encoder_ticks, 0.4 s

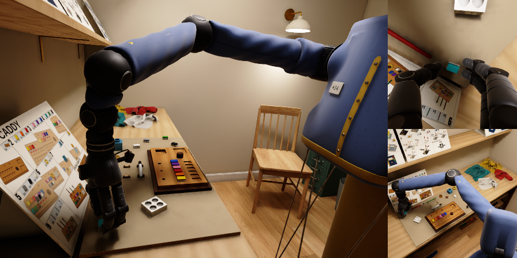R joints 98 -1 -114 66 -71 16 31, 873 150 843, 0 -1 -100, -62 78 0, 43, tips 0 -34 177, 15 32 178, -15 32 178. Torso joints 658. Base. Camera 740 645 1237, -15 -94 -30, -99 13 8
3162,2031,752,2803,1240,2234,2396,43,0,-34,177,15,32,178,-15,32,178,658,0,0,2048

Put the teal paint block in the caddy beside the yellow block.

3158,2032,751,2804,1243,2230,2397,41,0,-31,176,15,30,178,-15,31,178,659,0,0,2048
